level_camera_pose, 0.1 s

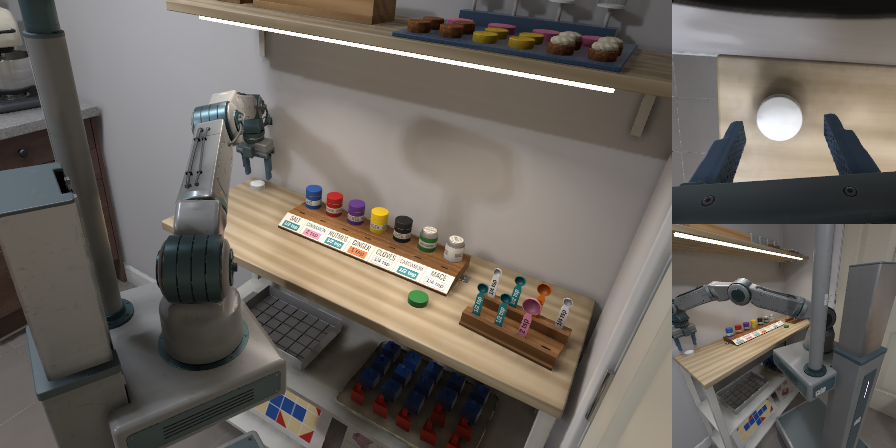R -211 650 1411, 7 99 12, 91 -1 -42, 66. Base. Camera 1544, 3 50 86, 100 -6 0
R447663603507599512591499458066 B500500500

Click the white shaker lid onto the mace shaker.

R446663603506599512591499458066
